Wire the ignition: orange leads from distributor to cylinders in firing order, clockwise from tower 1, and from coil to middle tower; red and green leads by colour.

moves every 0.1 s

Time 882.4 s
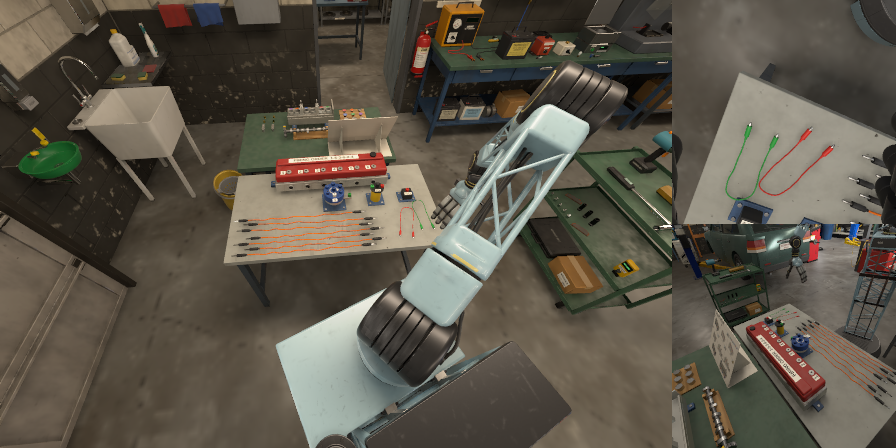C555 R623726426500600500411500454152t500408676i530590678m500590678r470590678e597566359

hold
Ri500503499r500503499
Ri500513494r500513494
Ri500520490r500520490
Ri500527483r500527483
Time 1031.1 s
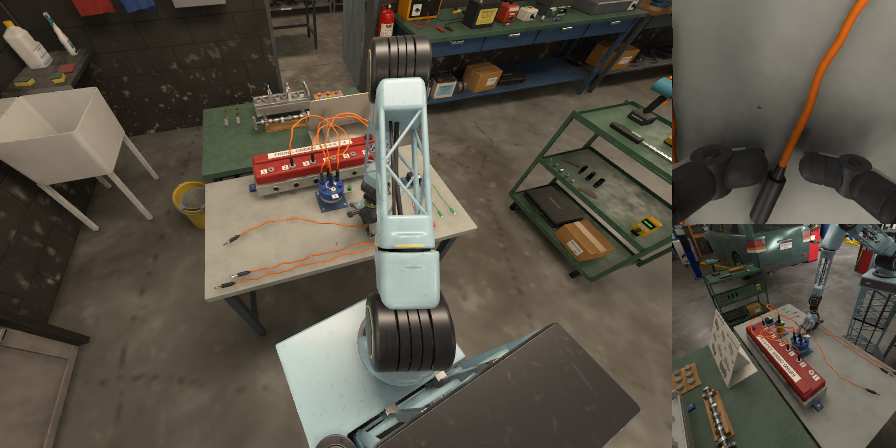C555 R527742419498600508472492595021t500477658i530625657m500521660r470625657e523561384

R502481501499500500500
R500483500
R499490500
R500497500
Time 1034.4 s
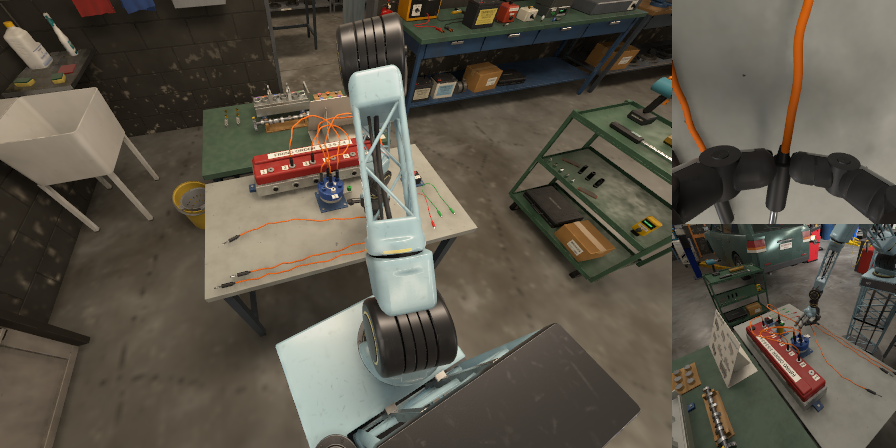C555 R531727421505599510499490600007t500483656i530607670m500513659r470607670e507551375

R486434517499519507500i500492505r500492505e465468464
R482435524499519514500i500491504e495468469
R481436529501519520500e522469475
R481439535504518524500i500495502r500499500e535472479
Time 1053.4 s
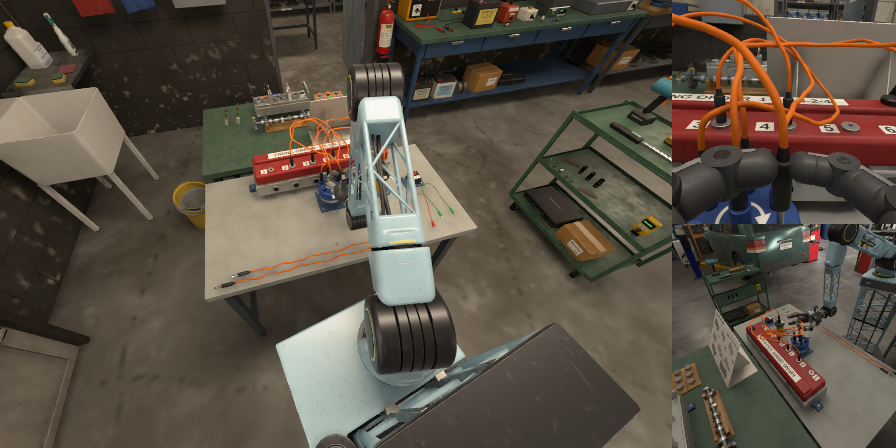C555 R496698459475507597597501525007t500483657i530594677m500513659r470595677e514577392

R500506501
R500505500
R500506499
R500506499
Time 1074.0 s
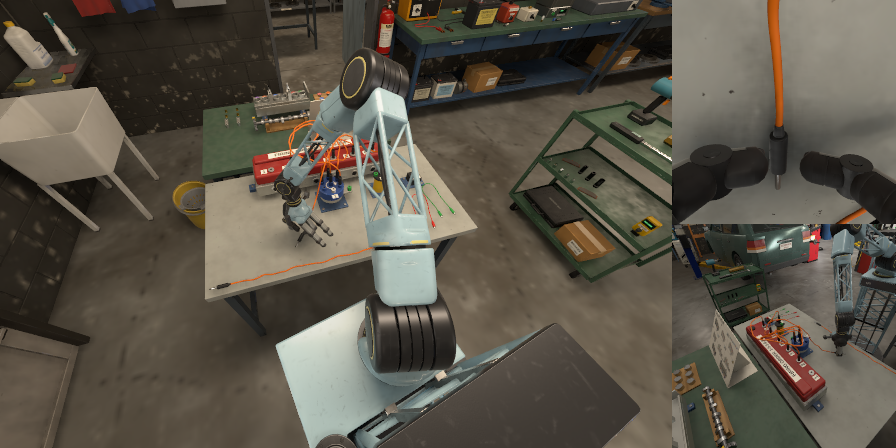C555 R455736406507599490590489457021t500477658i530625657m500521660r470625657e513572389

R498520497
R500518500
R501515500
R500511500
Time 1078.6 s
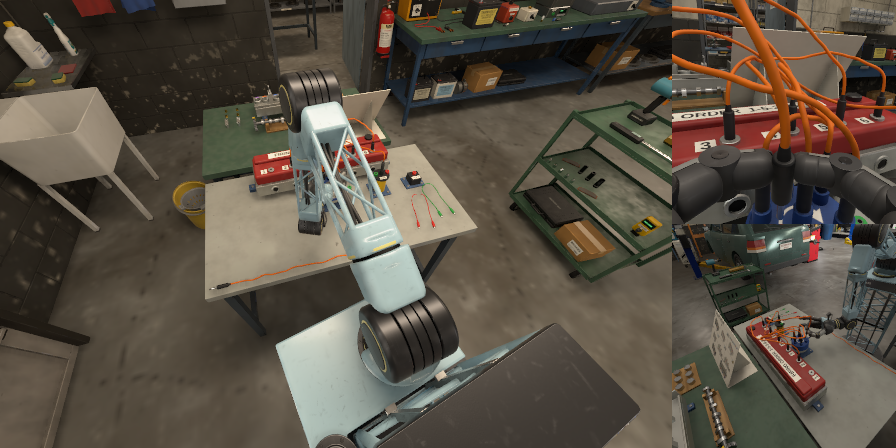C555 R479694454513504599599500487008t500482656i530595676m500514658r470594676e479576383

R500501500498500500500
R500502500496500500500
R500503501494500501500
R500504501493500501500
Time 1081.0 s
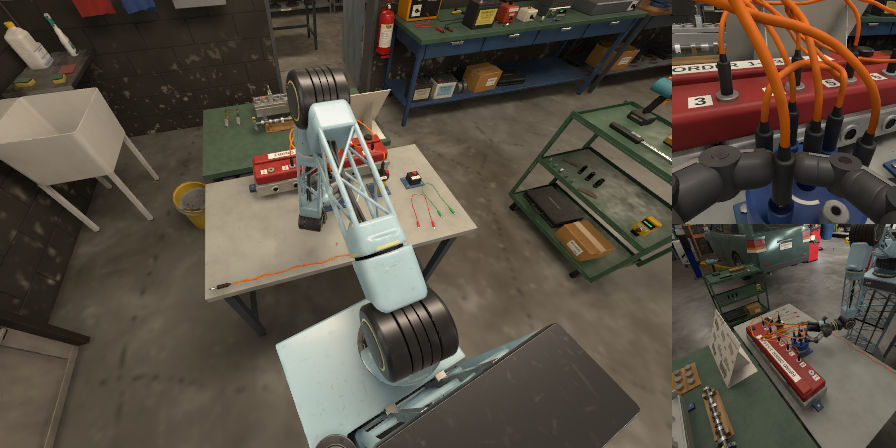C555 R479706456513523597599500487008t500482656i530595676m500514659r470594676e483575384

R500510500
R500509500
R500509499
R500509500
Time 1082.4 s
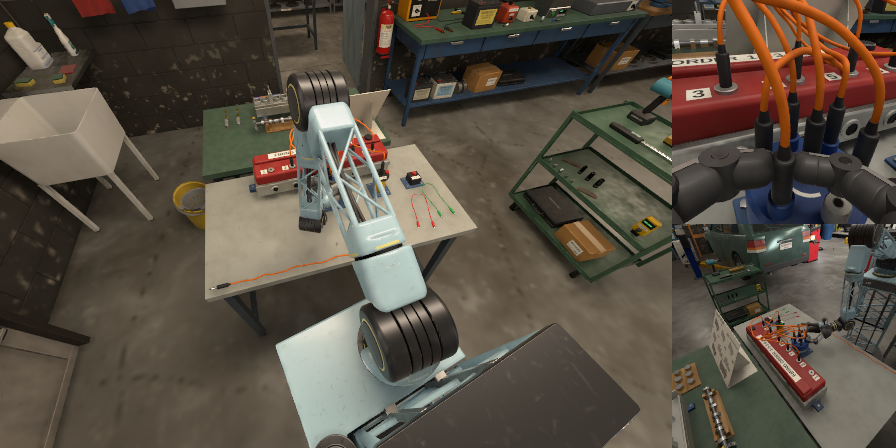C555 R479708455513523596599500487009t500482656i530595676m500514659r470594676e483577385

R500499496
R499497492m500500499
R498493485t500500499m500500499
R496486478t500499499i500502499m500500499r500502499
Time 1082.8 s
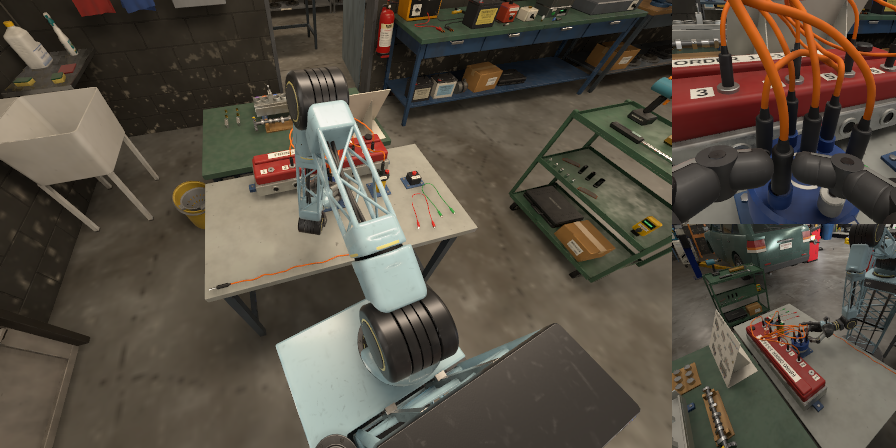C555 R479706451513523596599500487011t500481656i530595676m500515659r470594676e483576384

R496471474t500497500i500507497m500504500r500507497
R496457474t500497501i500518490m500505500r500518490
R499447474499499499500t500498502i500519488m500504501r500520488
R502448473497497498500i500516489r500519488e519444468
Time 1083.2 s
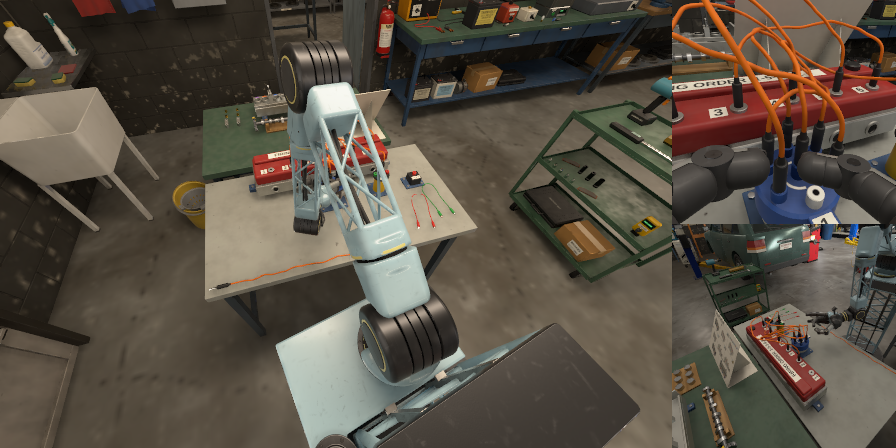C555 R478689441512524596599499488019t500478657i530613666m500520660r470613666e484561376

R507458476493490494500t500499501i500512491m500501501r500513491
R514471479489484490500i500508494r500508494
R520482480486480486500i500506495
R524490479484479484500r500502498
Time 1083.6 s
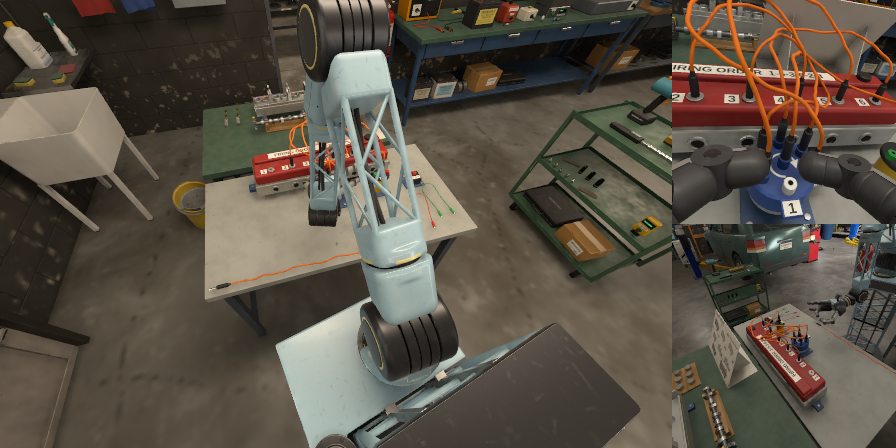C555 R483679432496538593598484511020t500477657i530623658m500520660r470624658e495540362

R528497477485478482500
R531503477486478481500i500501499
R534508477487478482500
R535512478487479482500
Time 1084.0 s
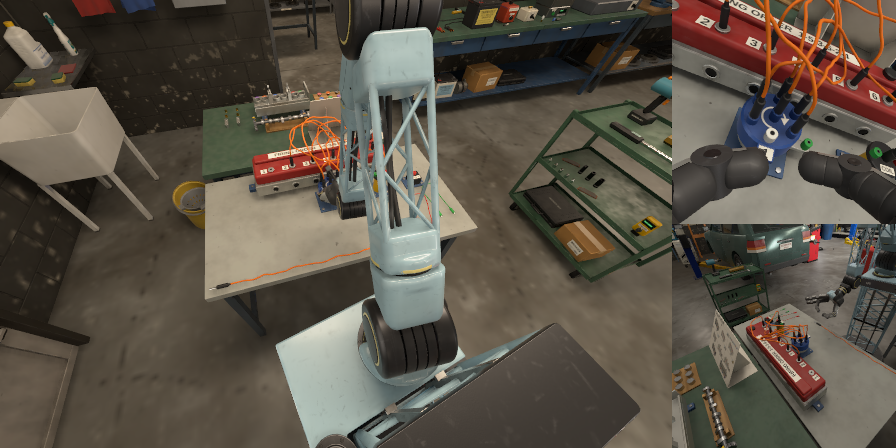C555 R495680422482556581584466543020t500477657i530624657m500520660r470624657e509527352

R538515478488479483500
R539518477488479483500
R541520477489480484500
R540521478489480485500
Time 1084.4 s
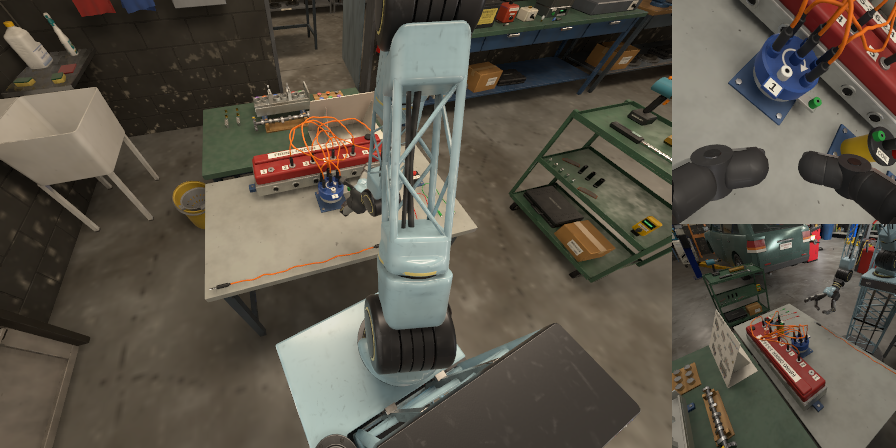C555 R510688413476572565558457569020t500477657i530624657m500520660r470624657e520524349

R539524479488480486500
R539525480487480486500
R538526480486480485500
R536527481486480485500
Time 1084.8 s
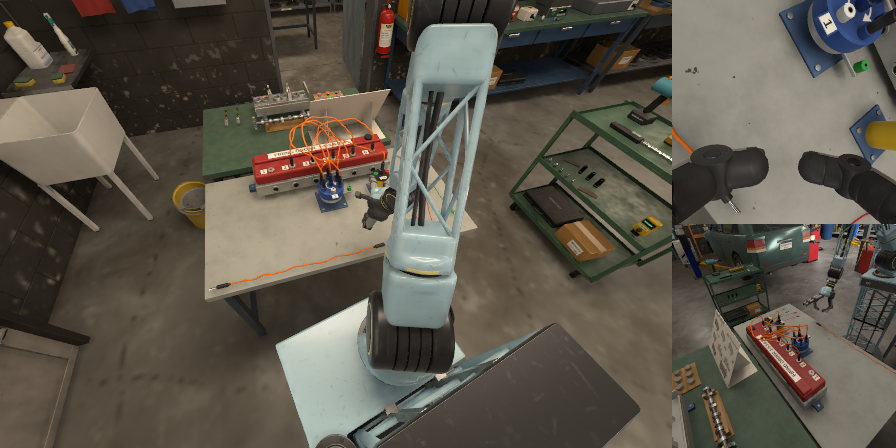C555 R525698404476586544527462588020t500477657i530624657m500520660r470624657e530525350

R533528483486479484500
R530530484486479483500
R527531486486479482500e509515518
R523532488487479481500e502519523
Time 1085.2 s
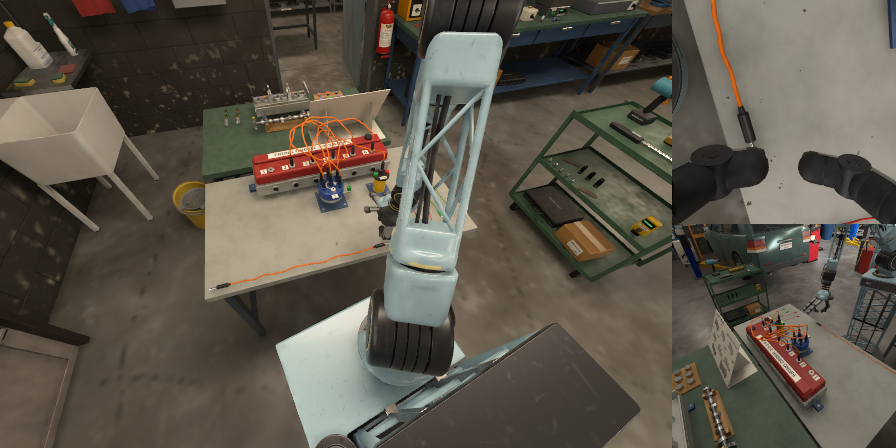C555 R538711397488597522492477597020t500477657i530624657m500520660r470624657e537530356

R518533491489481483500
R511532493493485487500e470526531
R506531496496490490500e455528532
R502528498498495494500e451529529
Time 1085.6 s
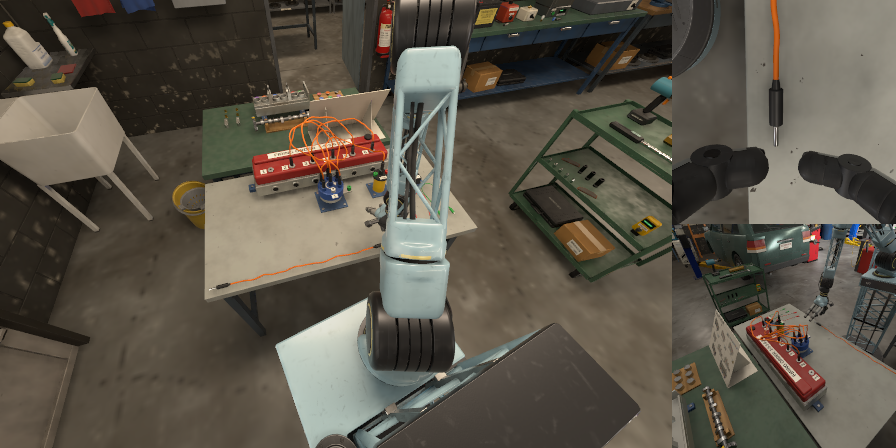C555 R543723395501599512471489595020t500477657i530624657m500520660r470624657e529540367

R501523500
R501513500
hold
hold
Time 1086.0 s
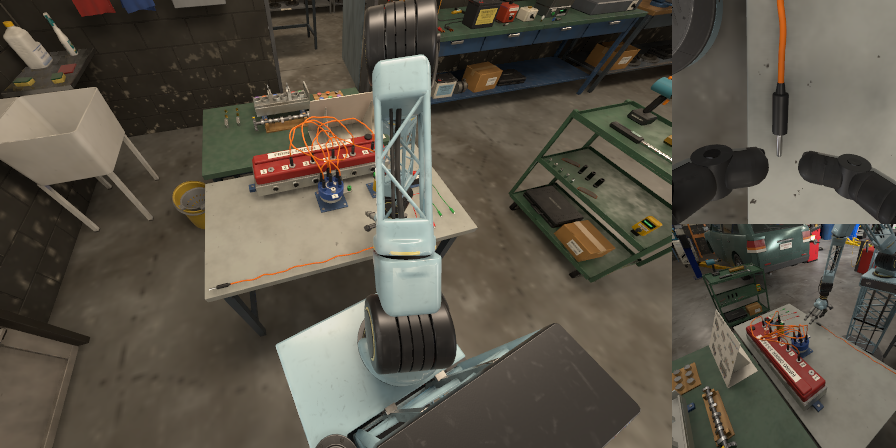C555 R543728394502599512470489595020t500477657i530624657m500520660r470624657e520546373

hold
R493509500500499500500
R487517499
R482523498500498499500
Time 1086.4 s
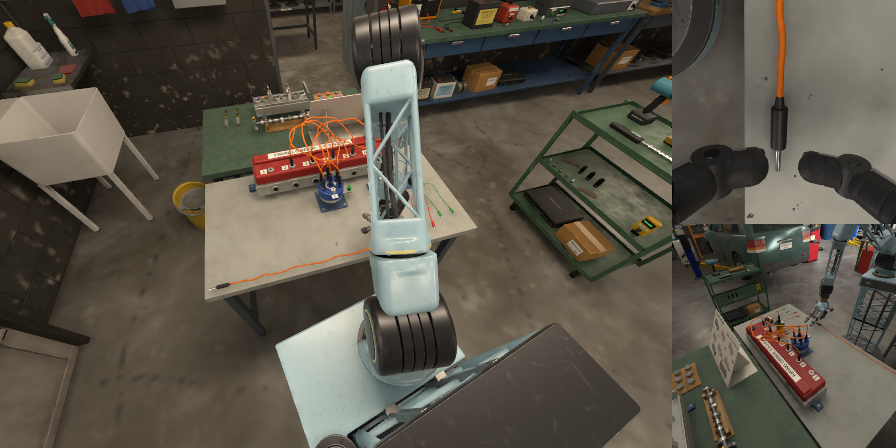C555 R540732394502599512470489595020t500477657i530624657m500520660r470624657e515550376

R484522498500498499500
R489521498
R496520500
R500517500
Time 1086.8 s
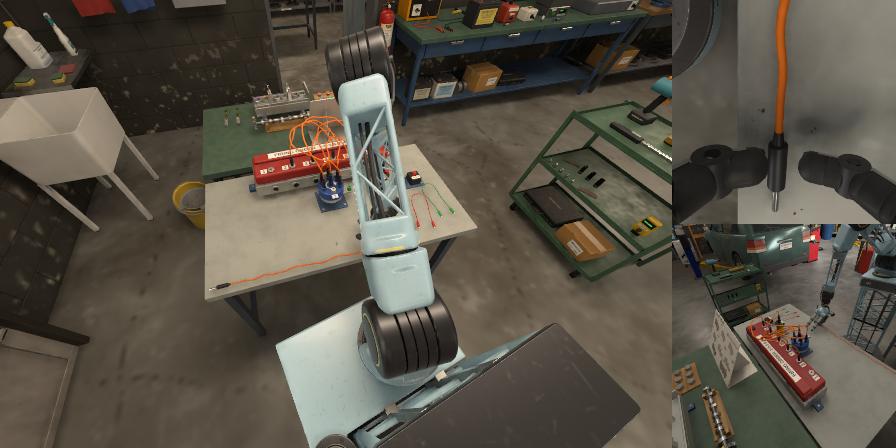C555 R536741394502599511468490594020t500477657i530624657m500520660r470624657e504560381

R500514500
R500509500
R500506500
hold
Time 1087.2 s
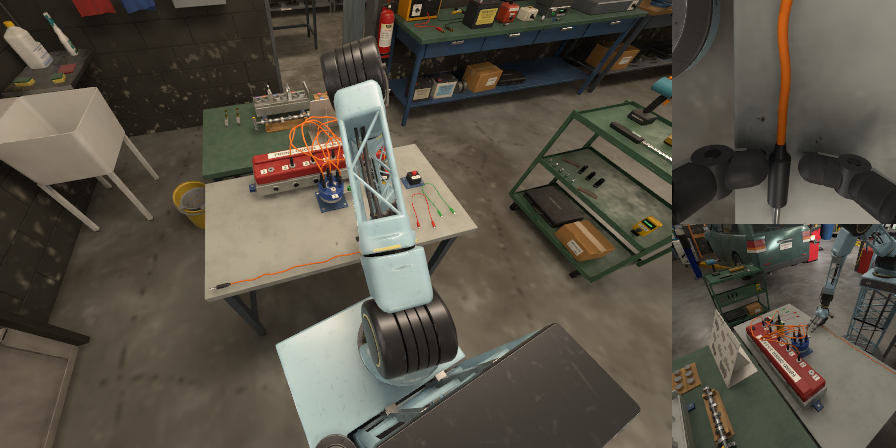C555 R536744394502599511468490594019t500478657i530624657m500520660r470624657e502564384

R500502500
Rt500499502
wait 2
Rt500502502m500496500
Rt500504501m500495500
Rm500495500
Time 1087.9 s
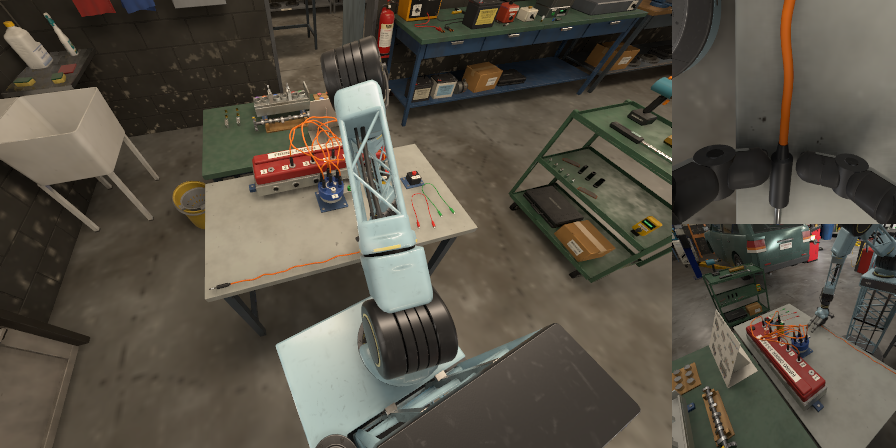C555 R536744394502599511468490594015t500480657i530624657m500518660r470624657e502564384

Rt500503501m500495500
Rt500501500i500499501m500495497
Rt500508496i500496504m500483490r500495504
Rt500515491i500493506m500474481r500493506
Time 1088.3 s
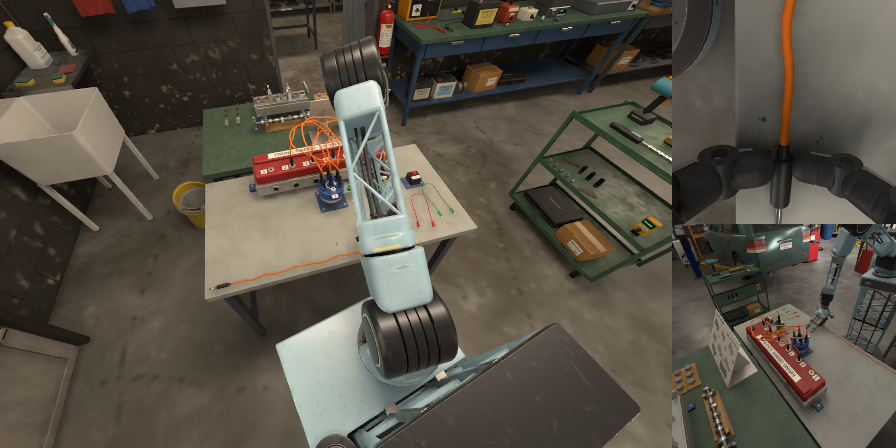C555 R536744394502599511468490594009t500482656i530623658m500514659r470623658e502565384

Rt500517490i500492506m500472480r500492506
R500494500t500518490i500492506m500471480r500492506
R500482500i500492506m500472481r500492506e507480490
R499468500500504500500i500492505r500492505e512465480
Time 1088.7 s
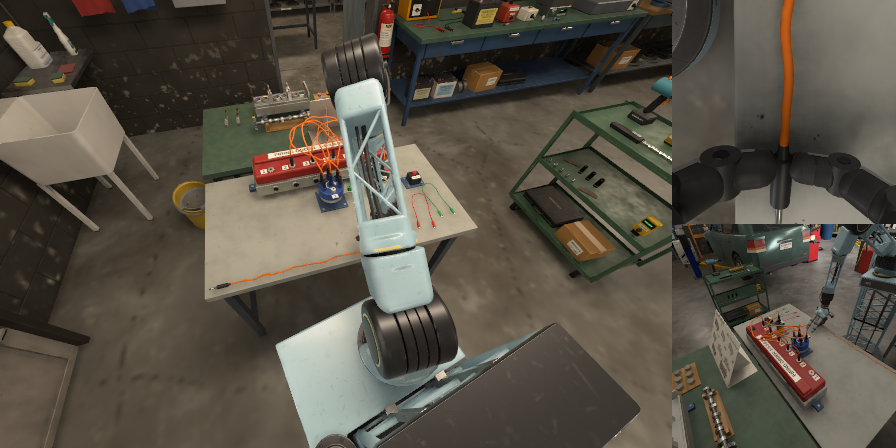C555 R536742393502599512468490594007t500483656i530614666m500513659r470613666e503562382

R497458499500510500500i500492505m500471480r500492505e522453471
R494456499500515501500i500492505r500492505e536449466
R494461500500517502500i500492505r500492505e546455469
R494468502499517502500i500492505r500492505
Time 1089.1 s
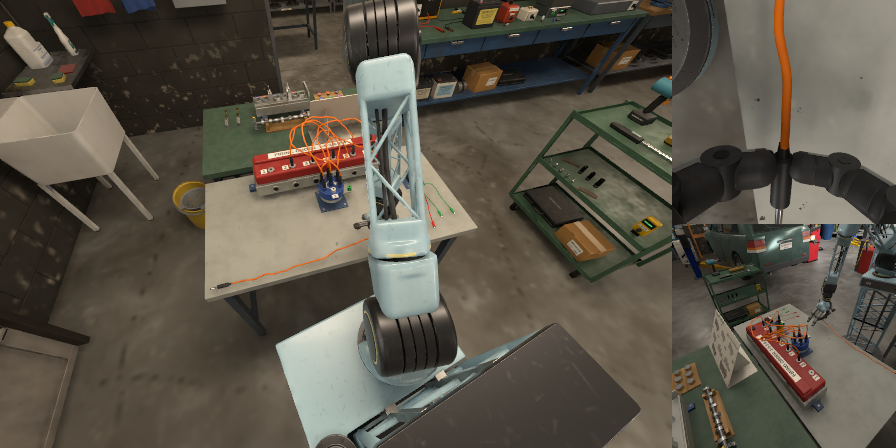C555 R534725394503599512485489598007t500483656i530604672m500514659r470603672e514543370

R493473503499517502500i500492504r500493503
R493474503499516503500
R493477503500514505500
R494480504500512506500i500498501r500498501
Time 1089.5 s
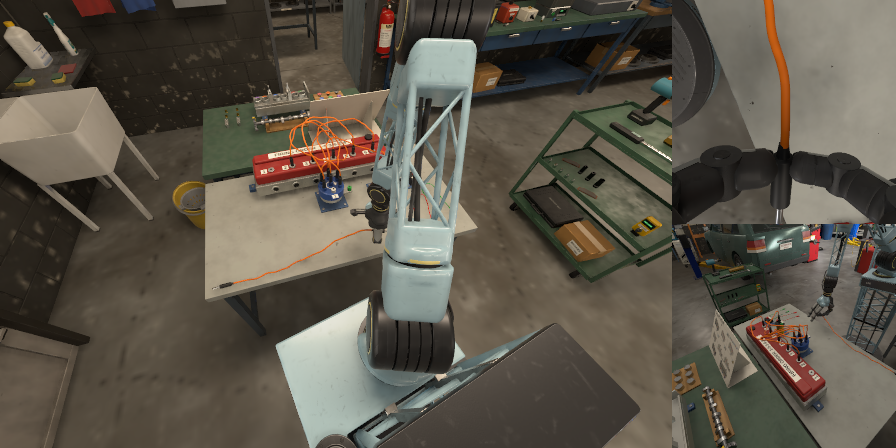C555 R532715395503599510507489599007t500483656i530596676m500513659r470596675e533534361

R494483504500511507500e541490481
R494483504501511508500e536492482
R493482504501511508500e533492481
R492478507502513510500e535491478
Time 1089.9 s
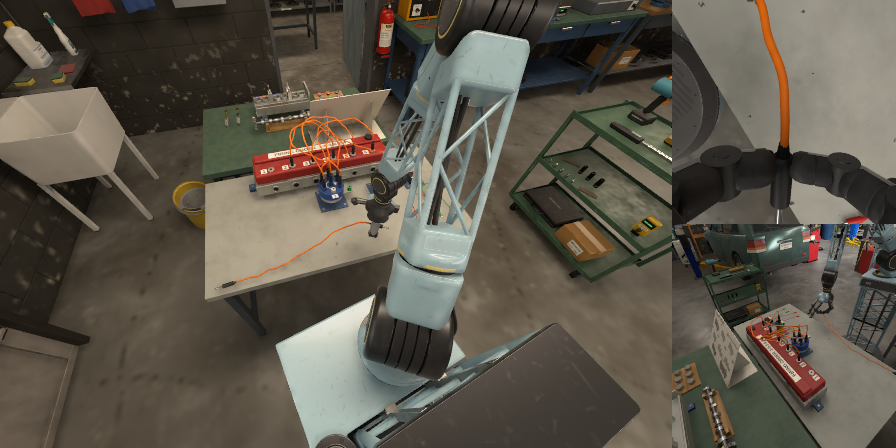C555 R529708397495599512524490597007t500483656i530595676m500513659r470595676e546529353

R490475510503516512500e537491475
R489472511504518513500e537491473
R487472513506518514500e535493473
R485472516507518515500e534495473
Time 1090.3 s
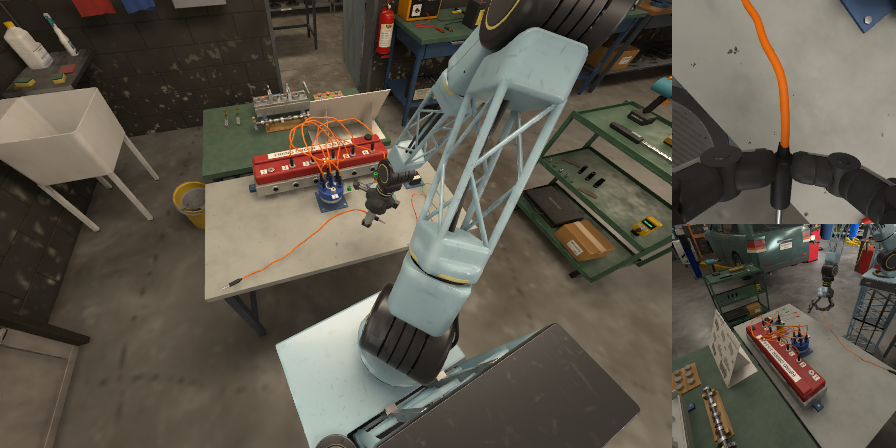C555 R524697401483597519547491588007t500483656i530595676m500513659r470595676e558525343

R483471518509519517500e536498474
R481469522512521518500e537501476
R478467526515524519500e536503480
R476467529517524519500e530507488
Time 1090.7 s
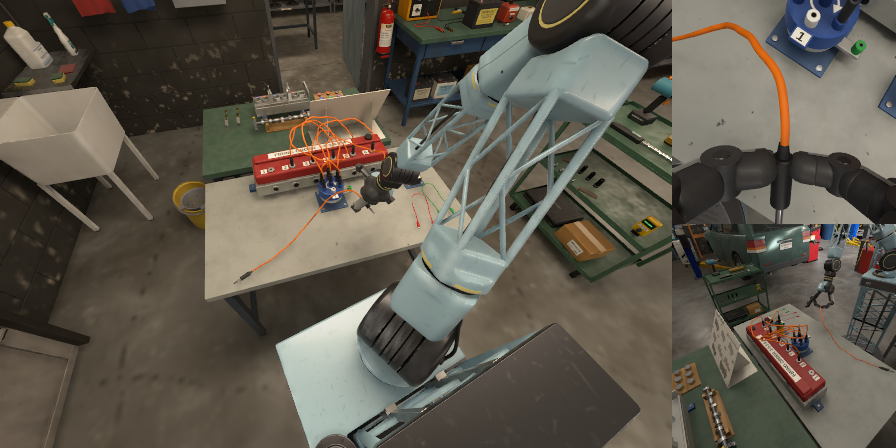C555 R516684410470587539571493570007t500483656i530595676m500513659r470595676e569524334

R475472532519522517500e522511501
R474476534521520516500e515516515
R474480534522519514500e509522528
R475484534522517513500e506529541
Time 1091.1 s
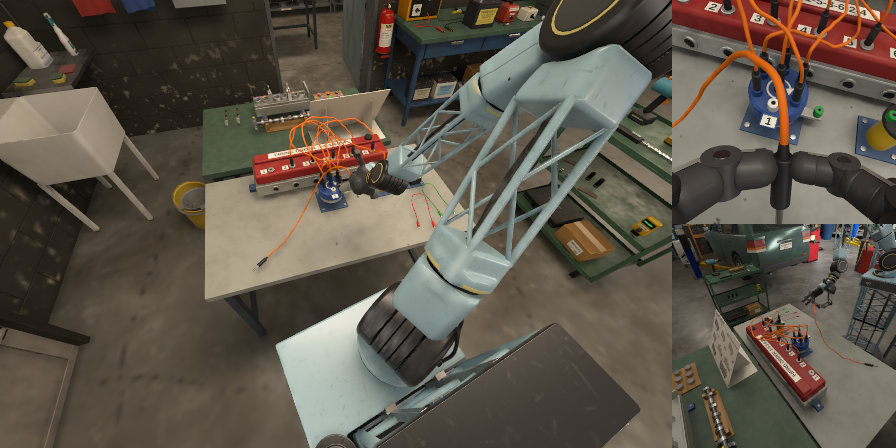C555 R506673423469566568589495545007t500483656i530595676m500513659r470595676e574528338

R475488533522516511500e504538551
R477493534523513510500e498545559
R477500535524508509500e488551564
R477506535524505509500e477554566
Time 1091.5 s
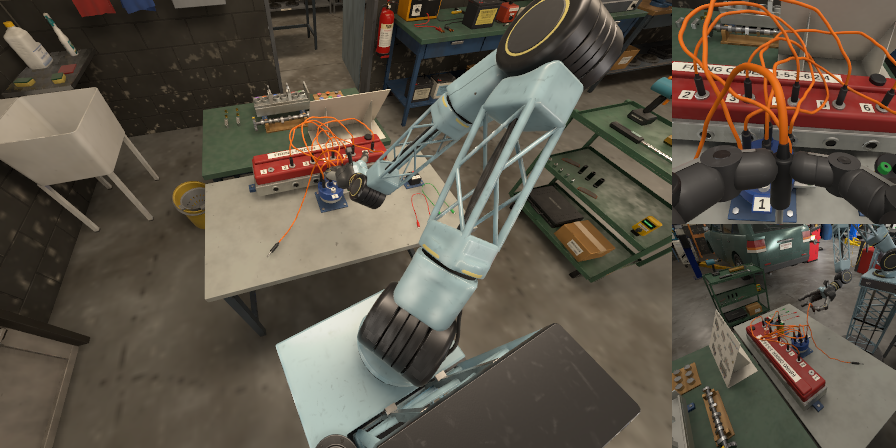C555 R498669437476539589596497528007t500483656i530595676m500513659r470595676e572543358

R479516532523502508500e469559566
R483527527522501507500e461565565
R485536523521500506500e456568561
R488541516514500505500e465564548
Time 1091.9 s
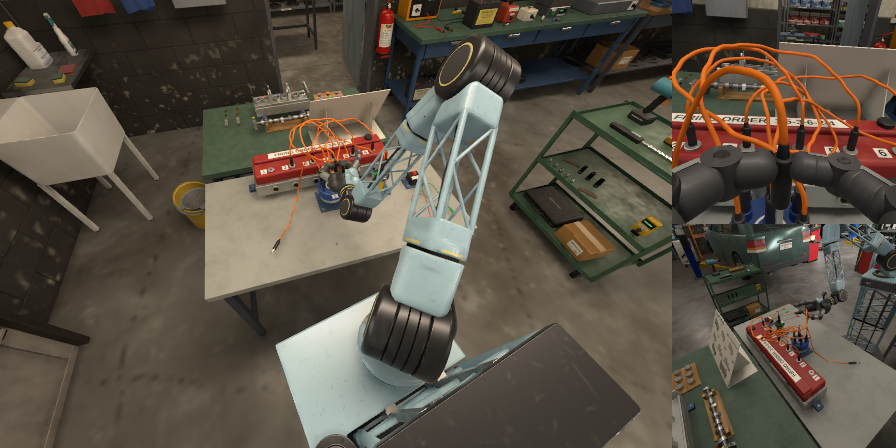C555 R491677449475510596597499525007t500483656i530595676m500513659r470595676e559566382

R492544509507500502500e480556534
R498540502
R499532500
R499518500
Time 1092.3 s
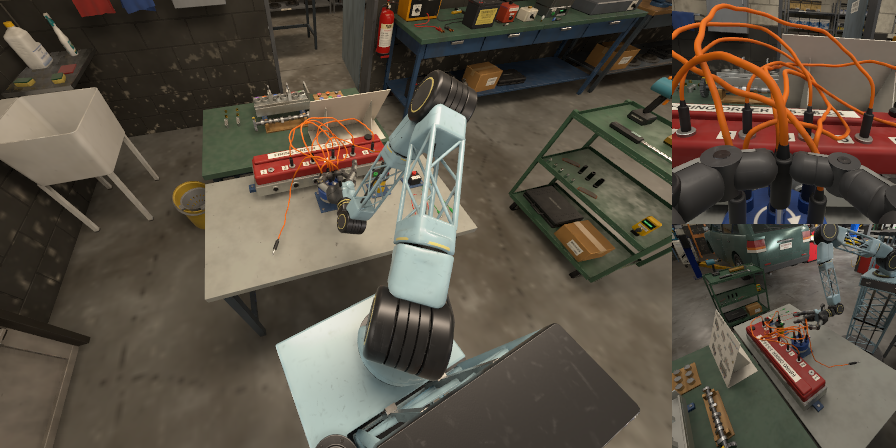C555 R489693452475504597597500525007t500483656i530595676m500513659r470595676e554585392

R499507499
hold
hold
hold
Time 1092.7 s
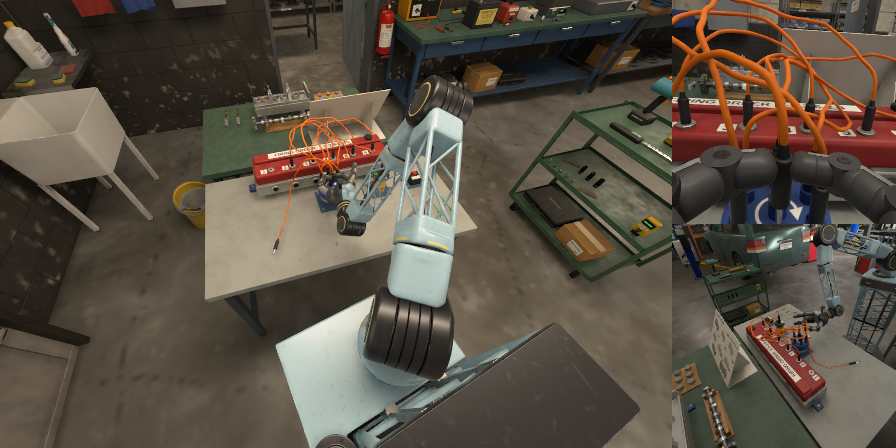C555 R489695451475504597597500525007t500483656i530595676m500513659r470595676e554587393

hold
R500499500
hold
R500500500
R501503498
R501505498
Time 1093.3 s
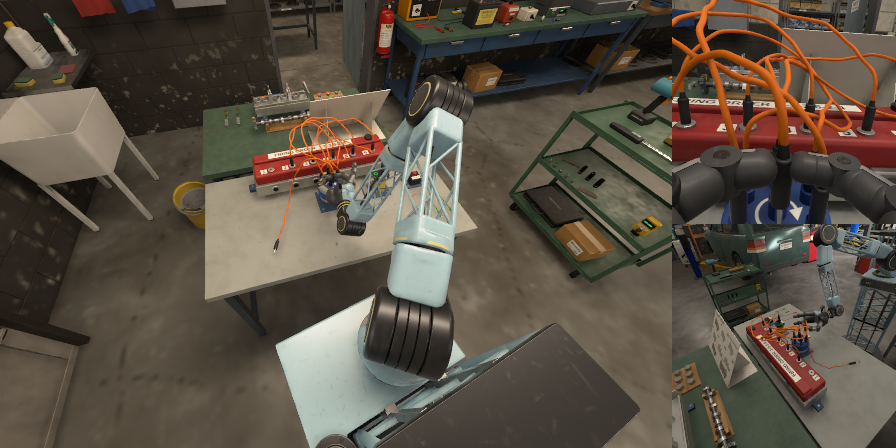C555 R489695451475504597597499525007t500483656i530595676m500513659r470595676e554587393

R501506499
R500506501
R499506501
R499506501
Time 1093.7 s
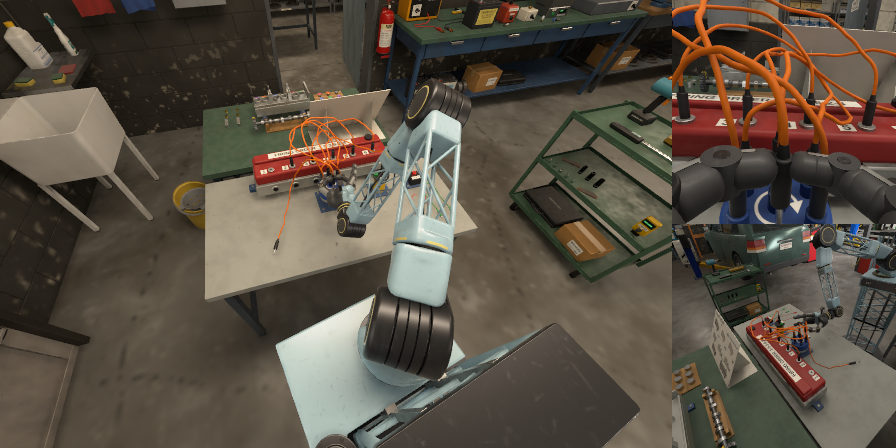C555 R489697451475504597597500525007t500483656i530595676m500513659r470595676e554589394

R500506501
R500506501
R500506500
R500506499
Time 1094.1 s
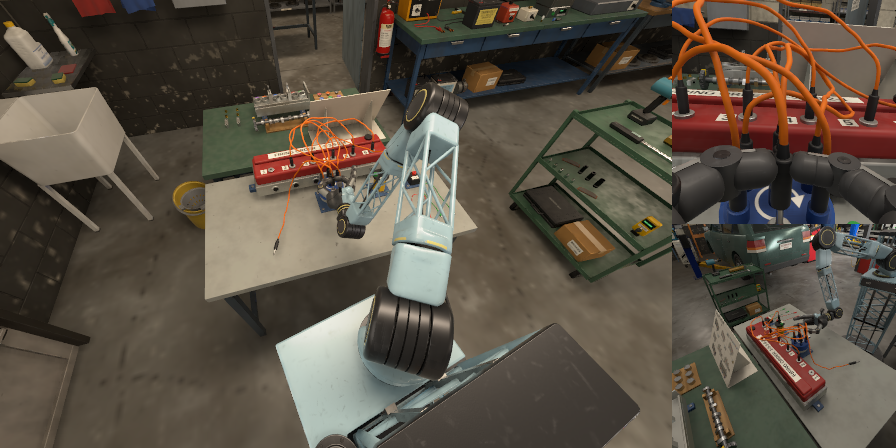C555 R489700452475504597597500525007t500483656i530595676m500513659r470595676e553592394

R501506499
R500506500
R500506500
R500508500
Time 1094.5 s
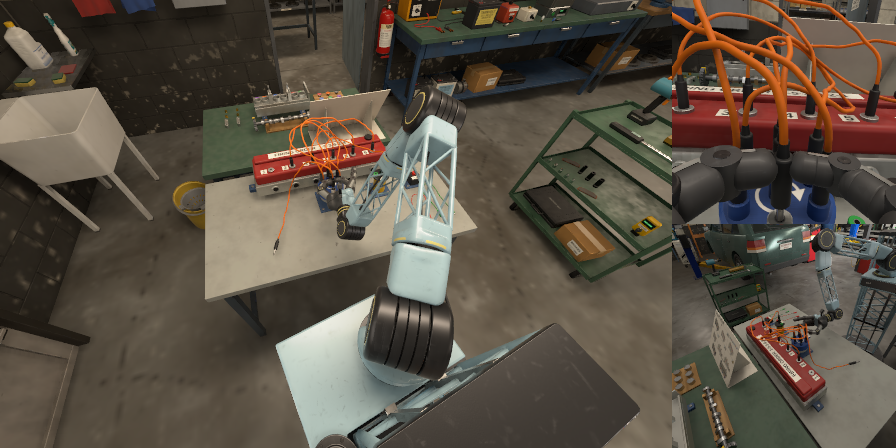C555 R489702452475504597597499525007t500483656i530595676m500513659r470595676e553594395

R500508500
R500507500
R500508500
R500510500
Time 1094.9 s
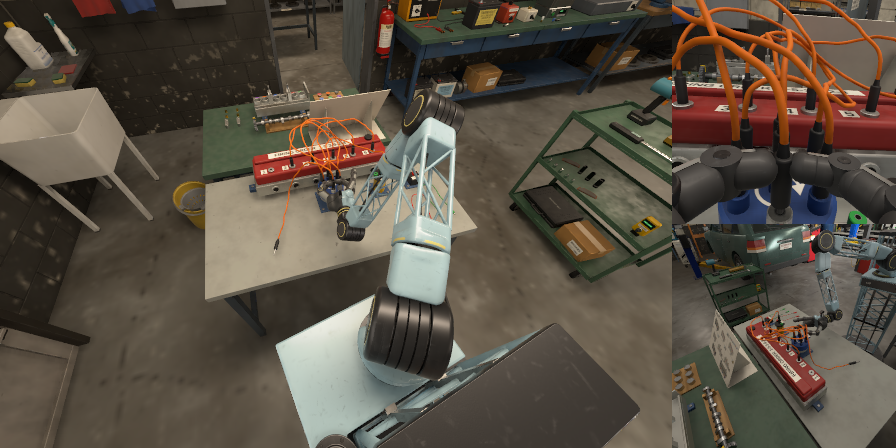C555 R489704452475503597597499525007t500483656i530595676m500514659r470595676e553596396

R500511500
R500510500
R500509500
R500508500
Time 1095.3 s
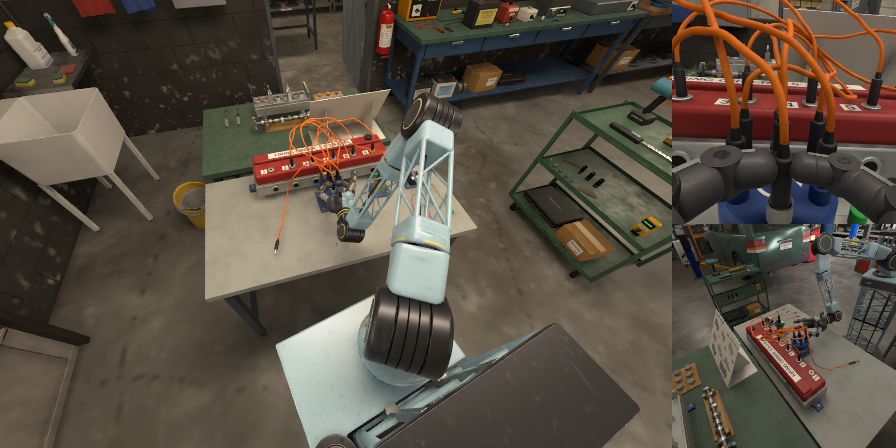C555 R489706452475504597597500525007t500483656i530595676m500514659r470595676e553598397

R500508500
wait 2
R500504500t500512493m500478487
R500500499t500504498m500493497
R500499497t500499500m500499500
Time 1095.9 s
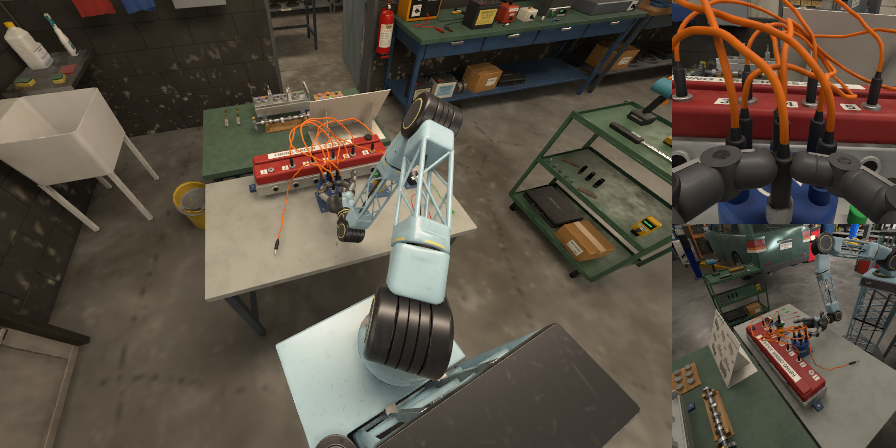C555 R489706452475504597597500525008t500483656i530595676m500514660r470595676e553598396

R501498492m500500499
R504495484t500499499m500500499
R506489477m500500499
R507473475t500496500i500510495m500505500r500510495
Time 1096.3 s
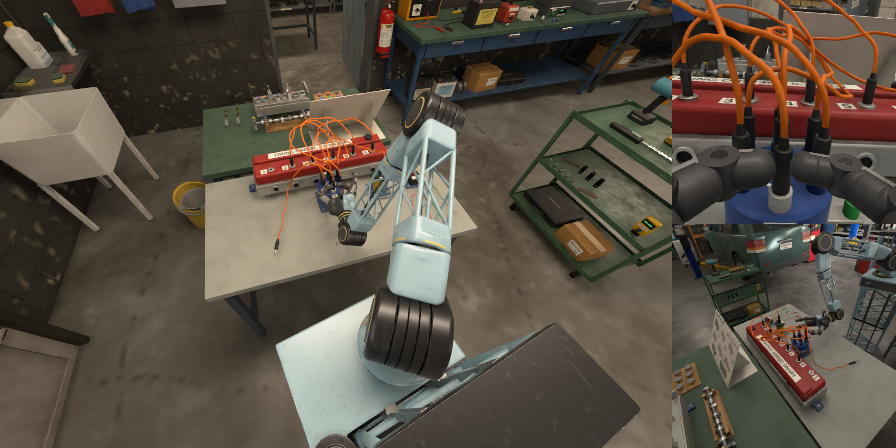C555 R491704446475504597597500525010t500482656i530595676m500515659r470595676e554596395

R506458475500500500500t500495501i500517491m500506500r500517491
R504447475499500499500i500519489r500517490
R500448474496501499500t500498501i500516489r500516489
R492459474489503497500t500499501i500511491r500514490e509443471
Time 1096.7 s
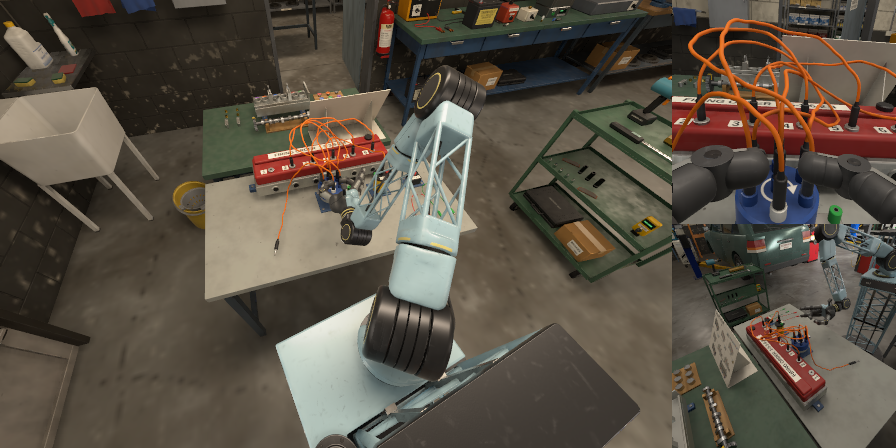C555 R492686436475507597597499525019t500477657i530615665m500520660r470613666e557577388

R482471474482504495500i500509492r500510492e516449468
R475483474478505493500i500506495r500506495e508455470
R471494476477505494500i500504497e487457476
R466503477477505494500e470459482
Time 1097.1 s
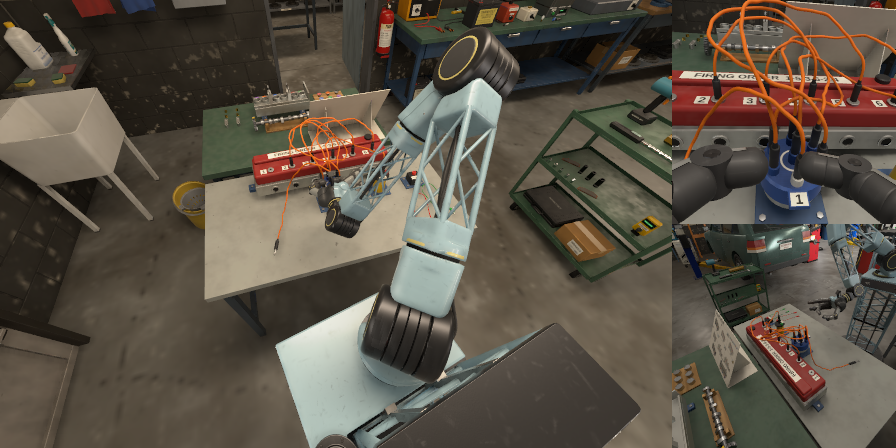C555 R484678425483534593598497519020t500477658i530624657m500520660r470624658e558558377

R464508479477505495500
R463512479476505495500
R461515480476505495500
R459518479476506496500e462487496
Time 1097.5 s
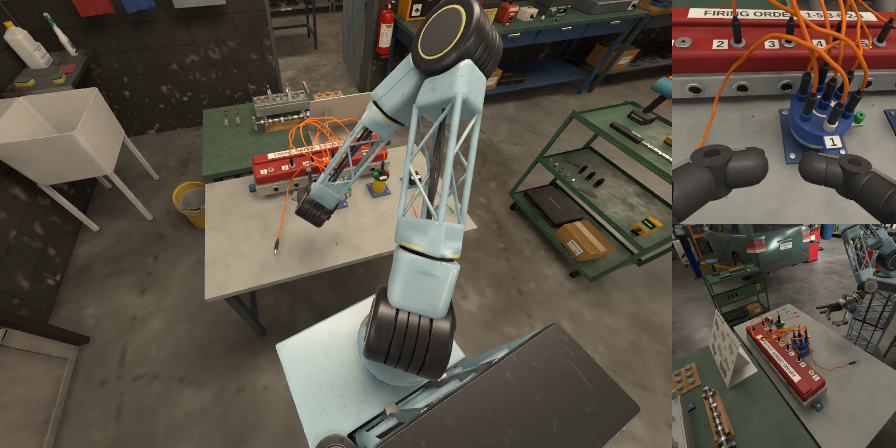C555 R470683417493562578599495513020t500477658i530625657m500520660r470624657e543548373

R457521479475506496500e465497502
R457524480474506496500e468505508
R457527481474506497500e470514514
R457530481473507497500e473525521
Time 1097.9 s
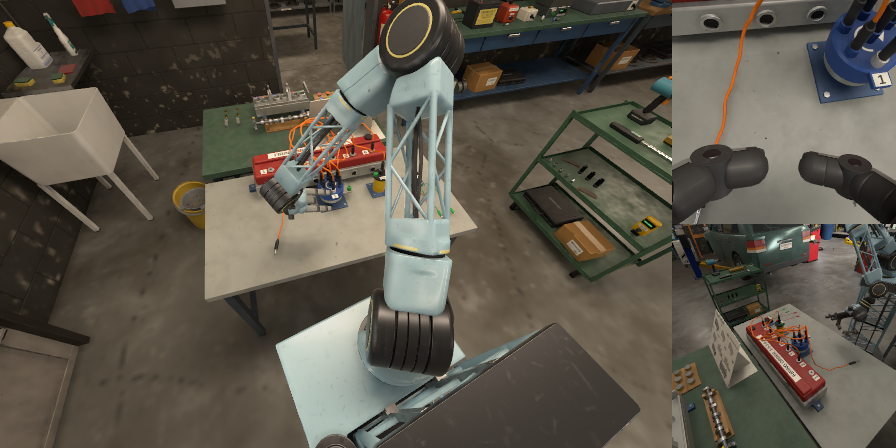C555 R453693408502584554600494506020t500477658i530624657m500520660r470624657e529549376

R457533482472507498500e478538527
R458536483471507498500e480548531
R462541484471508499500e475548528
R467544487472508499500e469544523
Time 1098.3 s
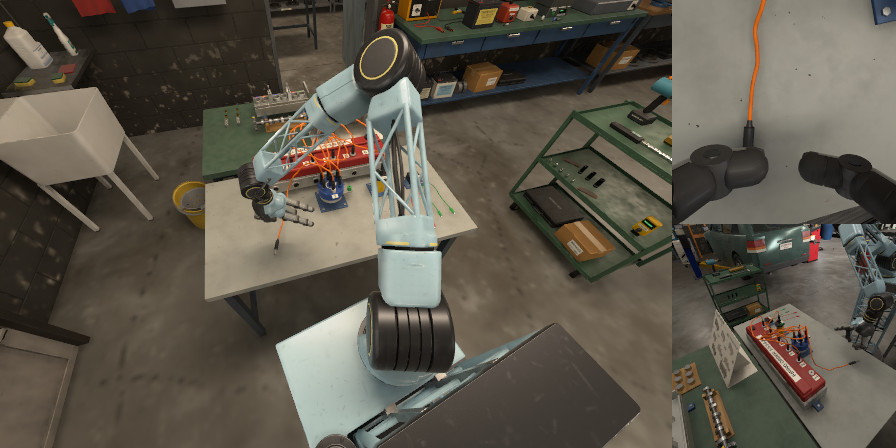C555 R436708399509598518600491498020t500477658i530624657m500520660r470624657e519565386

R476544491478506500500e475542519
R486541494485504500500
R495534497492502500500
R499526499
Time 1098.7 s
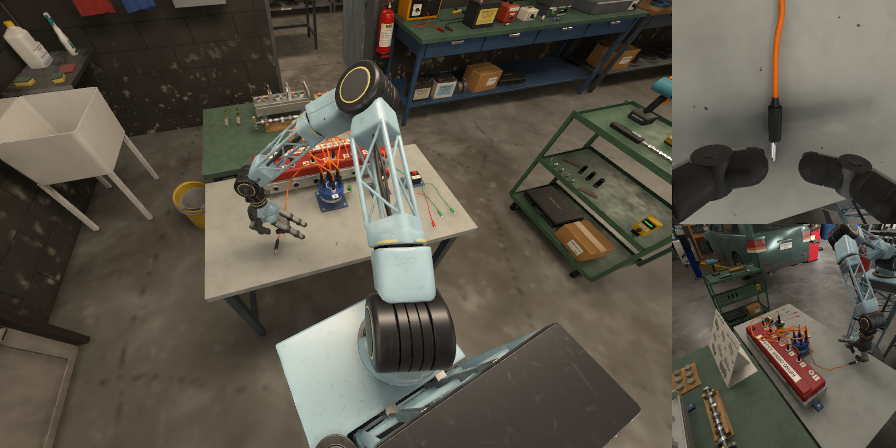C555 R429724396510599494599489494020t500477658i530624657m500520660r470624657e511581393

R500515500
hold
hold
hold
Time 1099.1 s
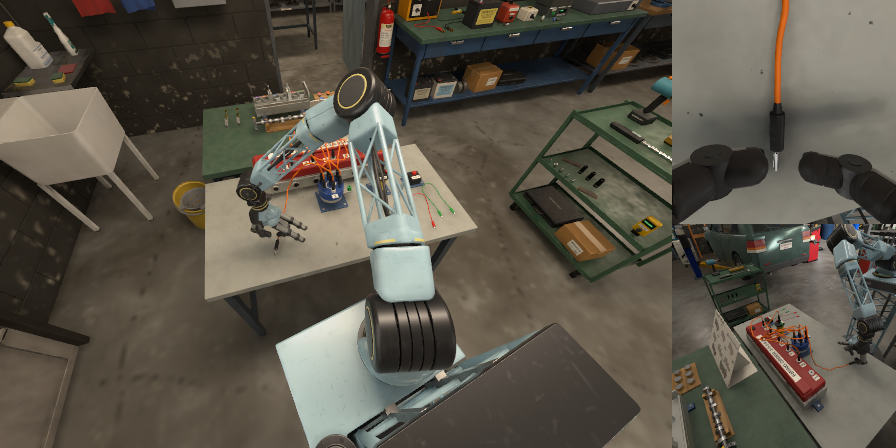C555 R429728396510599494599490494020t500477658i530624657m500520660r470624657e510584394

R500500500
R500504501
R500512502
R501520504500499500500
